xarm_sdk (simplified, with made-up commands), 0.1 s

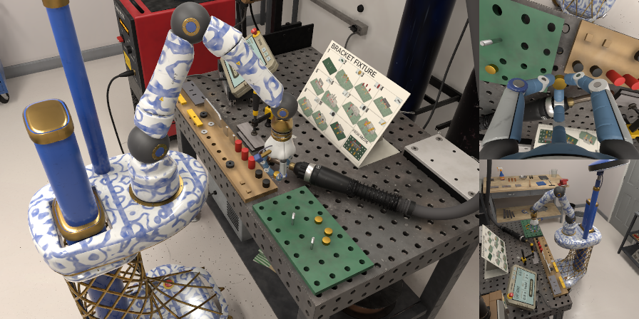R 409 -118 109, 0 1 -100, 28 96 1, 17, tips 0 -16 145, 14 9 146, -14 8 146. Base. Camera -161 -922 1031, 36 66 -66, 88 -47 0
arm.set_servo_cartesian([409.4, -118.3, 108.6, 179.4, -0.4, 164.0])
arm.set_gripper_position(101)
arm.move_thumb(0.0, -16.0, 145.0)
arm.move_index(14.4, 9.2, 145.7)
arm.move_middle(-14.1, 7.9, 145.5)
base.move(0.0, 0.0, 0.0)

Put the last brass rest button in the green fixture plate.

arm.set_servo_cartesian([421.7, -185.7, 107.0, 180.0, 0.0, 161.4])
arm.set_gripper_position(78)
arm.move_thumb(0.0, 6.9, 131.1)
arm.move_index(-15.6, -9.1, 121.4)
arm.move_middle(16.0, -9.2, 122.5)
